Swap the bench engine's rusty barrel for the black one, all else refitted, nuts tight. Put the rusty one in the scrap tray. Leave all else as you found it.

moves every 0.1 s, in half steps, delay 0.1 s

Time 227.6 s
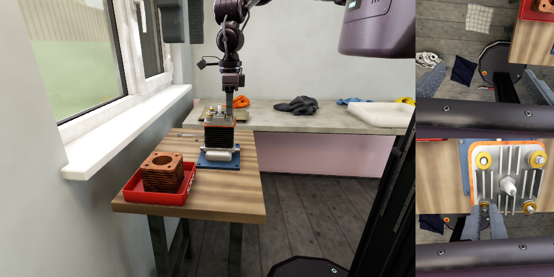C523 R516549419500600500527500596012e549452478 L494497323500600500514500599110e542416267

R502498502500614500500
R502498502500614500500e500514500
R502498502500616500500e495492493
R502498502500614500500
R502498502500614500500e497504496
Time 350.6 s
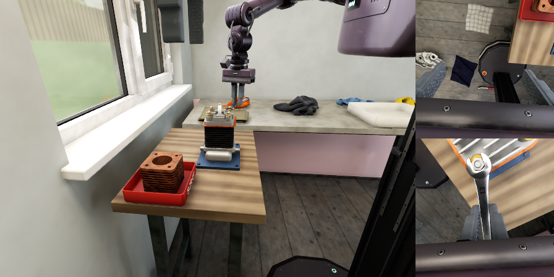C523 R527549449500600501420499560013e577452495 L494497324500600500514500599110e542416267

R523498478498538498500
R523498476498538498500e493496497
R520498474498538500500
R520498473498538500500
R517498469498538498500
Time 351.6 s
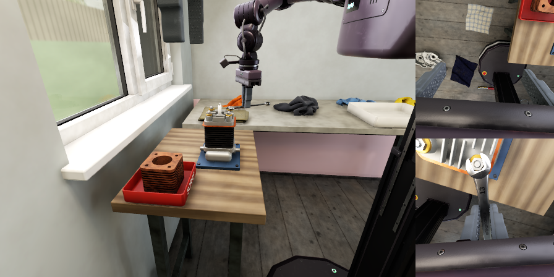C523 R534549439499600502480498598013e573453493 L494497324500600500514500599110e542416266

R506498461496538501500
R504498459496540501500e471496486
R500498460496540499500e469494485
R497498458496538499500
R493498459494538501500
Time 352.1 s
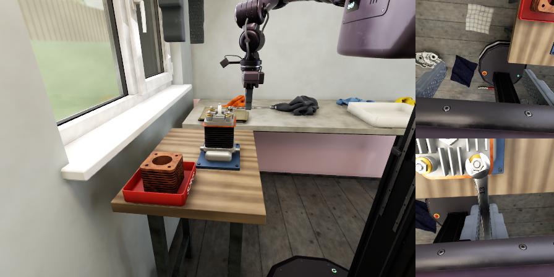C523 R534550434500600502515498599013e566452490 L494497324500600500514500599110e542416266

R491498457494540501500
R487498458494540503500
R485498458494540503500
R481498458492540503500
R477498459492542503500
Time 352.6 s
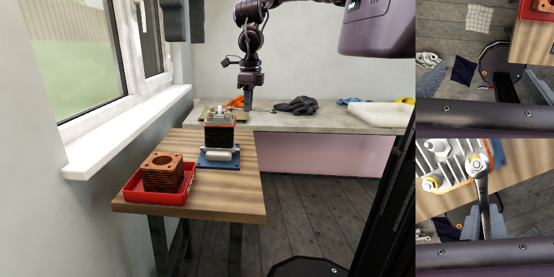C523 R533550429501600503549497587013e559452486 L494497324500600500514500599110e542416266

R473498460492542503500
R470498462493542505500e481500485
R468498463493542505500
R464498465493540505500
R469498471493528505500
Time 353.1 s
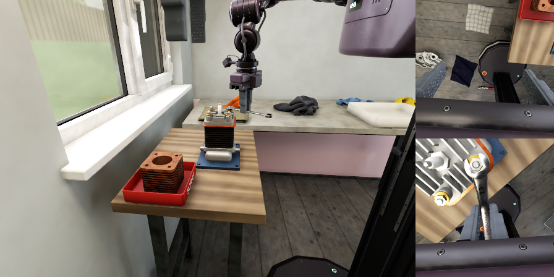C523 R529550424503600503577496563013e554453482 L494497324500600500514500599110e541416267

hold
hold
R485496484493500507500
R492496491493496507500
R499496496495492507500
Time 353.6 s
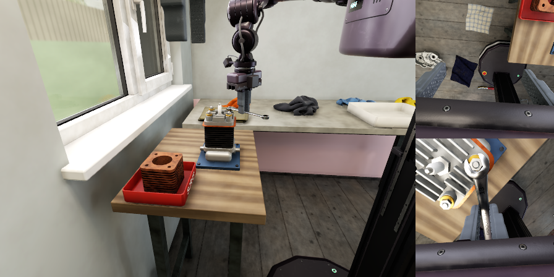C523 R529550423502600502579497562013e555453483 L494497324500600500514500599110e541416267

R506498499497490505500
R512498496
R515498492
R517498489
R517498489
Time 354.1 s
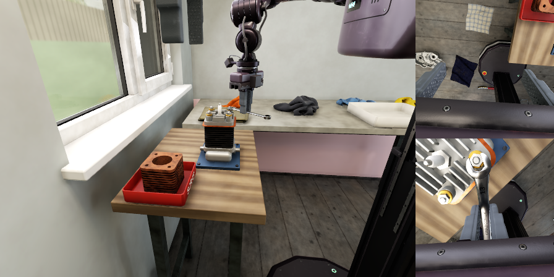C523 R531550422500600500576500565013e557453485 L494497323500600500514500599110e542416267

R515498492
R511498494
hold
hold
hold
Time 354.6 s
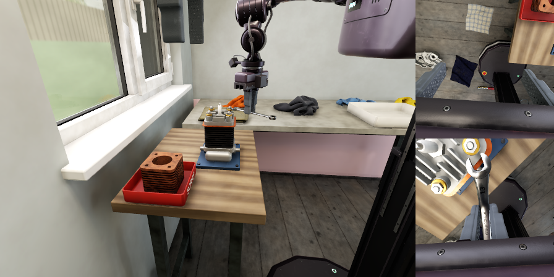C523 R533549421500600500576500566013e557454485 L494497323500600500514500599110e542416267

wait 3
R500500502
hold
R502498500
hold
R502494500
R502478500
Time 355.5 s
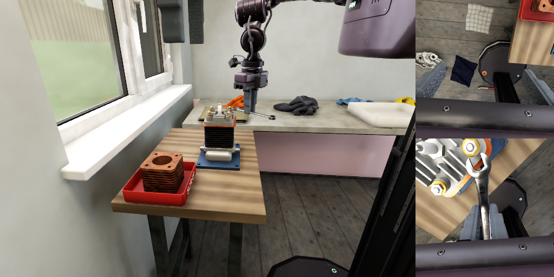C523 R533549421500600500576500566013e557453485 L494497323500600500514500599110e542416267

R502458498e504474499
R490452487500504500500e490456487
R474456476500510500500e473452472
R451468461500518500500e454454453
R435484450500524500500e442468442
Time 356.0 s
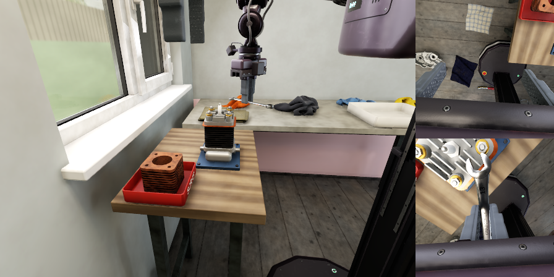C523 R527539417500600500580500560013e553443480 L494497323500600500514500599110e542416267

R428502445500526500500e437490437
R433516446500524500500
R449530458500518500500
R467538473498514502500
R486538488
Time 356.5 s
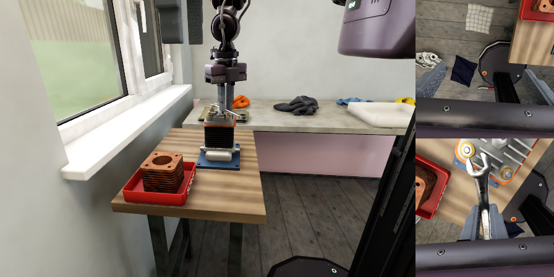C523 R510546403500600500591500542013e539445465 L494497323500600500514500599110e542416267

R500530498
R501516504
R499506508
R497500507
R495498507
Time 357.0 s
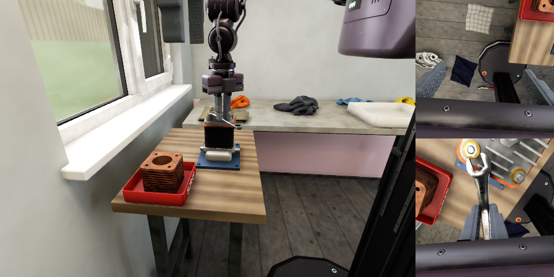C523 R509549404500600500591500542013e538448465 L494497323500600500514500599110e542416267

R495498507
R493498509
R495500509
R497500507
hold
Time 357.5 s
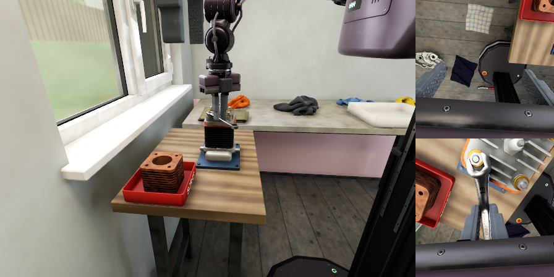C523 R507549406500600500591500542013e538448466 L494497323500600500514500599110e542416267

R502498502
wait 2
R498498502500504500500
R493498505500508500500
R488498502500520500500
R483498495500532500500
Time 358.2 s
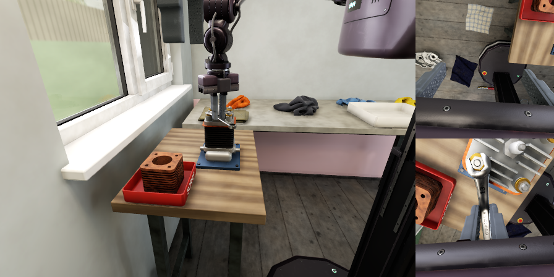C523 R506549406500600500594500535013e538448465 L494497323500600500514500599110e542416267

R479500495500538500500e490502485
R477498496500540502500
R475498498500538502500
R474498500500538502500
R472498502500540502500
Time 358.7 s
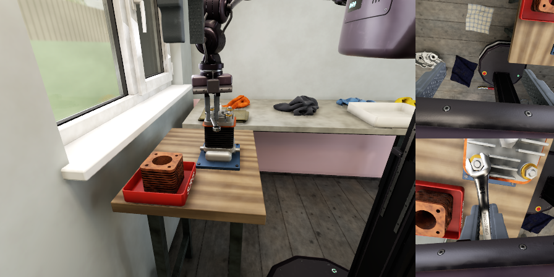C523 R500549405501600500600499501013e536450462 L494497323500600500514500599110e542416267

R472498504500540502500
R473498508501540504500
R471498511501540504500
R472498513501542504500
R470498515501540504500
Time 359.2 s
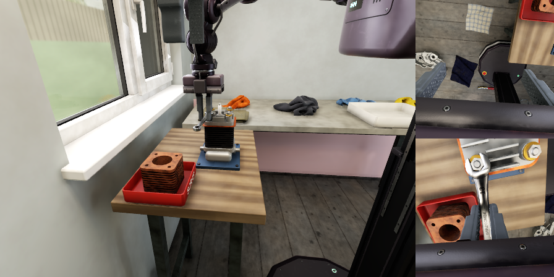C523 R495549406501600500595499469013e535453461 L494497323500600500514500599110e542416267

R471498519501540504500
R471498521501542504500e500498500
R472498525501542504500e499484496
R474498526501542504500e499486496
R474498530503542504500
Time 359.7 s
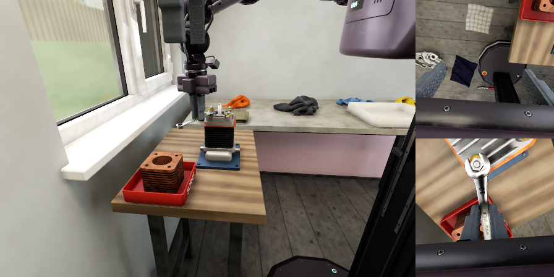C523 R490549408501600499576498435013e534452461 L494497323500600500513500599110e542416267

R475498532503542504500
R477498536503544504500
R478498538503544504500
R480498542505544503500
R483498543505544503500
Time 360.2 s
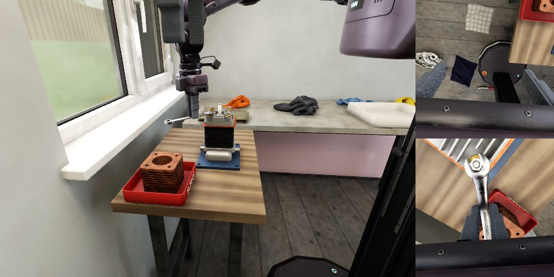C523 R486549412501600498552498414013e535454463 L494497322500600500513500599110e541416267

R487498545505544503500e502490502
R489498548506544501500e502482502
R492498550506544501500e505492507
R496498553506546501500e505502507
R499498555506546501500e508506513
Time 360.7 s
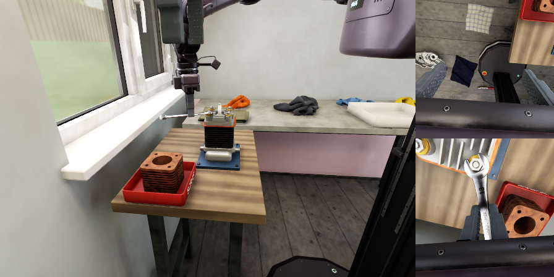C523 R484549418500600497515497401013e537453465 L494497322500600500513500599110e541416267

R503498554508544501500e505502507
R505500546508530501500
R506500539
R506500536
hold
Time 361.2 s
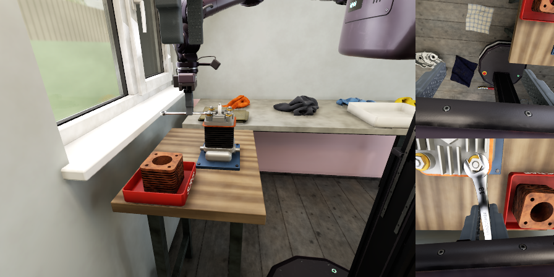C523 R484549420499600496499496400013e539454468 L494497322500600500513500599110e542416267

R505500534
R506500525510502498500
R506500515510496498500
R505500507508494497500
R506500499506492497500
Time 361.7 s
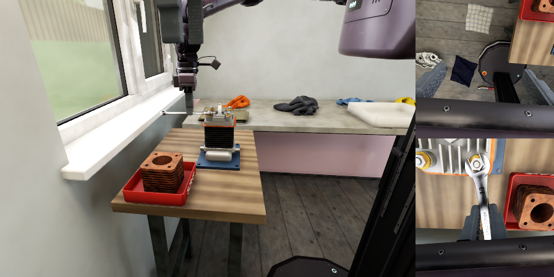C523 R484549420499600498502498400013e538453466 L494497323500600500514500599110e541416267

R500500498504492499500
R493500497
R487500496
R487498496
R489498498
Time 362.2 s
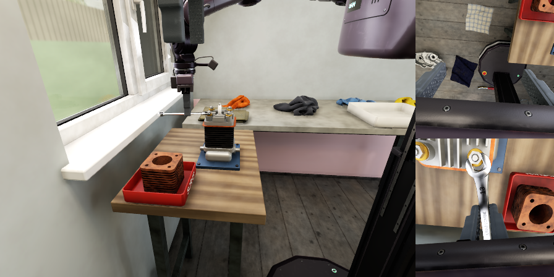C523 R481549419500600500506500400013e535454462 L494497323500600500514500599110e542416267

R491498497
hold
hold
hold
hold
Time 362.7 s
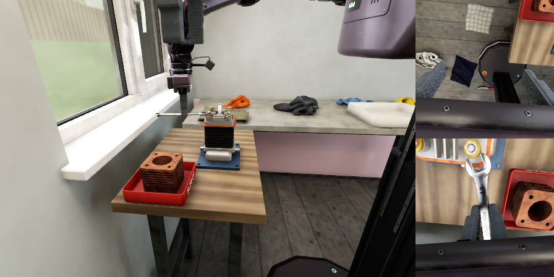C523 R480549418500600500506500400013e535454461 L494497323500600500514500599110e542416266

R502478500
R506458499500496500500e501466496
R524446496500474500500e508448501
R545448493500446500500e519452515
R565460490500422500500e524462523
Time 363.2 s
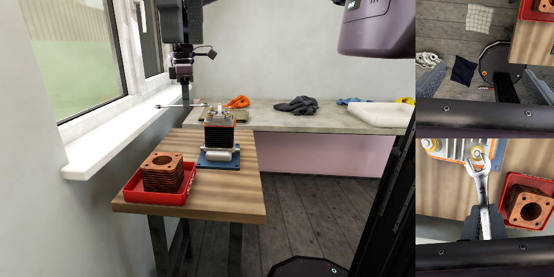C523 R484539417500600500527500404013e537444463 L494497323500600500514500599110e542416266

R575472490500406500500e526466524
R579482489500400498500e524472521
R579488485500400498500e521476517
R579496485500400500500e518480511
R579498487500398500500
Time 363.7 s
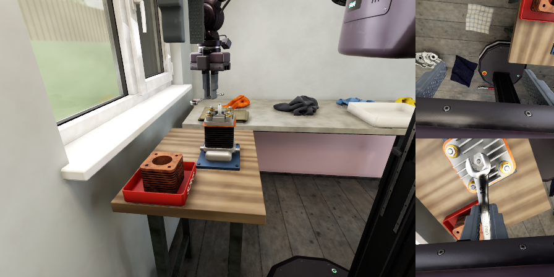C523 R505535414500600500593500464013e545436470 L494497323500600500514500599110e542416267

R581502487500398500500
R581506487500400500500
R579512485500400500500
R577520486500402500500
R567534489500414500500
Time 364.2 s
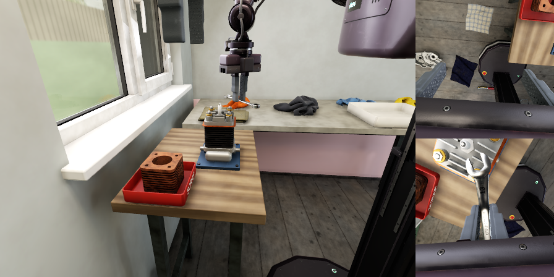C523 R527538410500600500582500557013e548435472 L494497323500600500514500599110e542416267

R553544491500434500500
R530546495500464500500
R510542498500488500500
R498526502
R494508503
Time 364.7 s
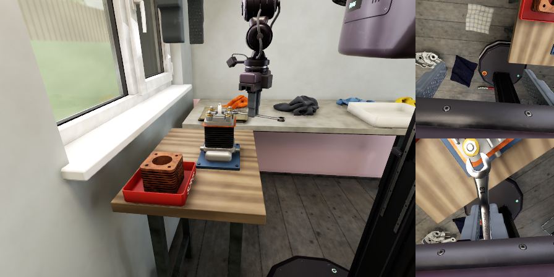C523 R533549409500600500560500580013e544441471 L494497323500600500514500599110e542416267

R494498503
R494498501
R492498501
R488498504
R489500506
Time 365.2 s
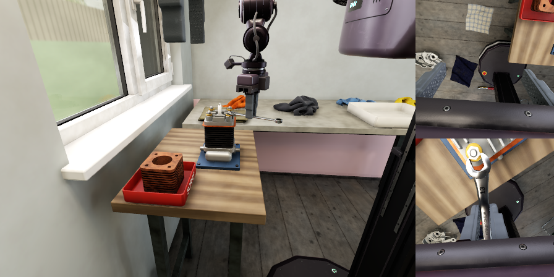C523 R531549409500600500561500579013e544441471 L494497323500600500514500599110e542416267

R493500505
hold
hold
hold
hold
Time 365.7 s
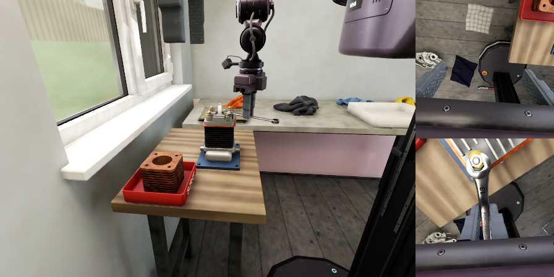C523 R530549410500600500561500580013e544441471 L494497323500600500514500599110e542416267

R498498500500502500500
R494498499500508500500
R491498493500520500500e492498489
R488498488500532500500
R483500484500538500500
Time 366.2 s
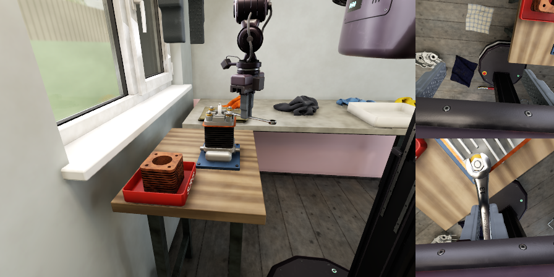C523 R527549408501600500574500568013e543441469 L494497323500600500514500599110e542416267

R481500485500540502500
R480498487500538502500
R478498487500538502500
R476498488498540502500
R474498490498540502500
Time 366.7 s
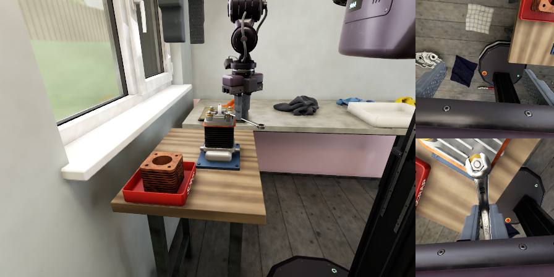C523 R523549405501600500591499541013e540444466 L494497323500600500514500599110e542416267

R472498492500540502500e490504487
R471498495500540502500e492502491
R469498497498540502500e495508493
R467498499499540504500e498508498
R466498501501542504500e495506497
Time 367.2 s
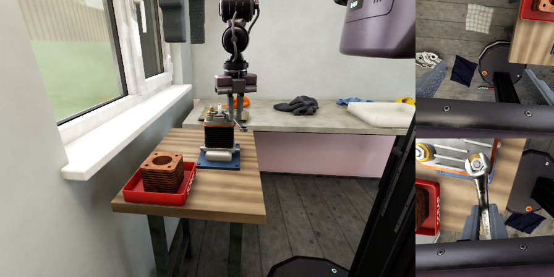C523 R517549403502600500600498503013e538445464 L494497323500600500514500599110e541416267

R464498504501542504500e495510495
R464498506501542504500e498508500
R465498510501542506500e501506504
R463498512501540506500e500504502
R464498516501542506500e500508502
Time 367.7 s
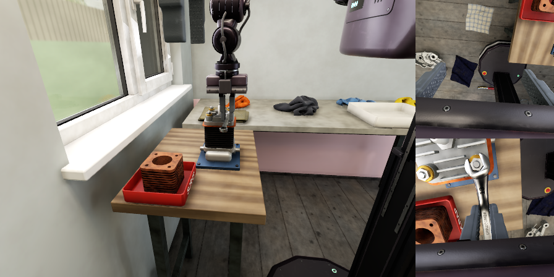C523 R512549403502600500596498471013e537447464 L494497323500600500514500599110e541416267

R464498518501542506500e503506508
R463498522501542506500e503504506
R464498526501544506500e506504509
R464498530503544506500
R467498532503544506500
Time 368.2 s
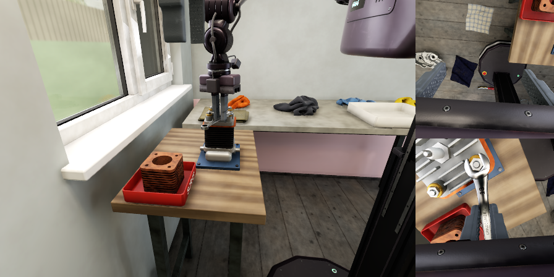C523 R507549406502600499580497440013e538449466 L494497322500600500513500599110e541416267

R469498535503544506500
R470498539505542505500
R472498541505544505500
R475498545505546505500
R477500546507542505500
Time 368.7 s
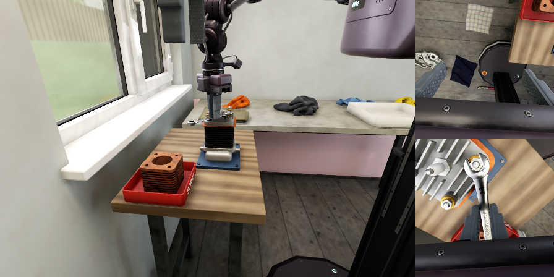C523 R503549409502600497554497416013e540452469 L494497322500600500513500599110e541416267

R482500541507530505500
hold
hold
R494500523507502503500
R498500514507496503500e492492489
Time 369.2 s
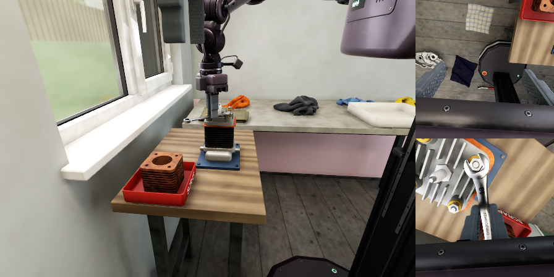C523 R502549411502600497546497411013e541452470 L494497322500600500514500599110e541416267

R501500506507492503500e490486485
R504500499507492503500
R501500496505494503500
R496498490
R492498487
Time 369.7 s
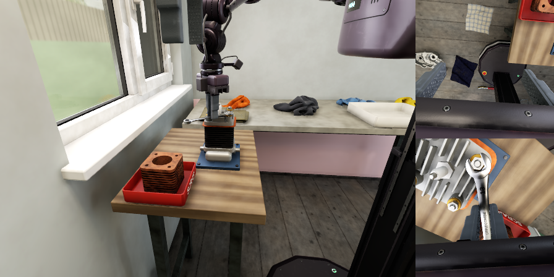C523 R502549410500600500551500414013e538451467 L494497324500600500514500599110e541416267

R492498489
R494498491
R497498492
R499498496
hold
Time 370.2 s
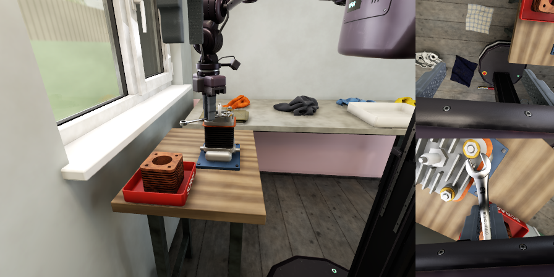C523 R500549407500600500551500414013e537451464 L494497323500600500514500599110e542416267

hold
R502472500
R502448502500494500500e506462499
R500448512500464500500e510446498
R498462525500430500500e515454506
R495474533500410500500e515466508
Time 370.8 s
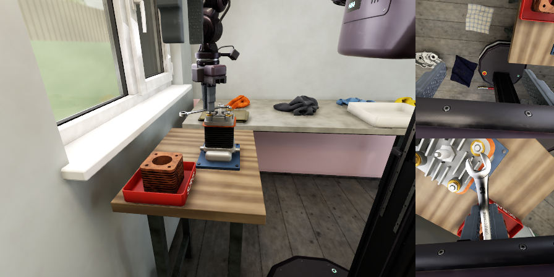C523 R499540409500600500573500431013e539442465 L494497323500600500514500599110e542416267

R496484539500400500500e514480510
R494490539500396500500e514486512
R494492537500394500500e514484510
R496494537502394500500e511480504
R496494537500394502500e511480502
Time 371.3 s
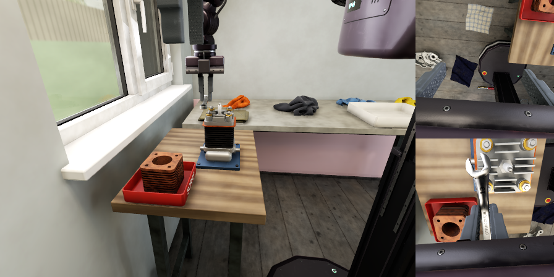C523 R497537420500600500597500523013e544436468 L494497323500600500514500599110e542416267

R495496535500394502500e511490508
R495496535500394500500e510506515
R494498539500394500500e508512515
R494500539500394500500e508512515
R496500537500394500500e508506511
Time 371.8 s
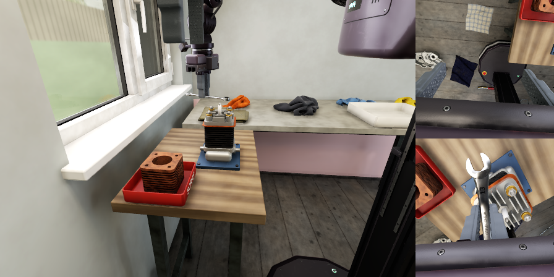C523 R495537430500600500533500594013e548436473 L494497323500600500514500599110e542416267

R495500535500394500500e508508511
R494498535500394502500e505506507
R495500535500394502500e506510509
R494502535500394500500e506514511
R496506537500394500500e503512508
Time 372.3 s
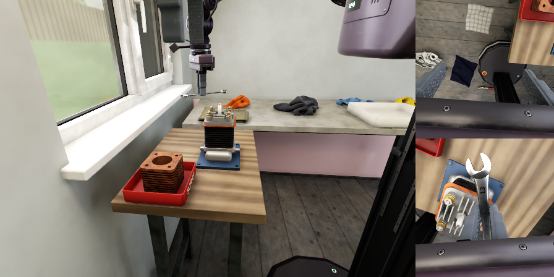C523 R493537440500600500438500578013e551438477 L494497323500600500514500599110e542416267

R495506535500394500500e503510508
R494506535500394500500e503508506
R495508535500394500500e501512504
R495512535500396502500e501510504
R495520533500402500500e496506499
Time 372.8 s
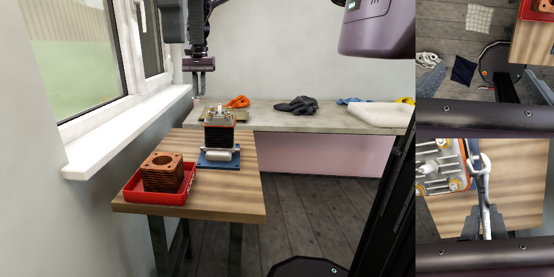C523 R491540449500600500400500499013e553440479 L494497323500600500514500599110e542416267

R497528529502414500500
R499536516502450500500
R501538504500484502500
R506524497
R509506494500500500500
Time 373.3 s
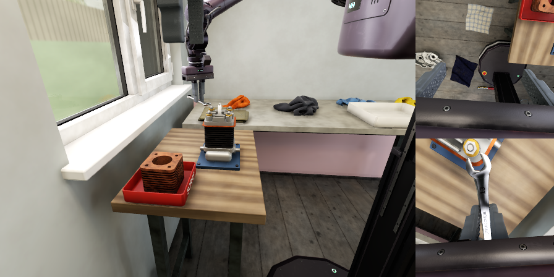C523 R490549454500600500413500451013e551443479 L494497323500600500514500599110e542416267

R509498492
R509498492
R509498492
R513500490
R511498492
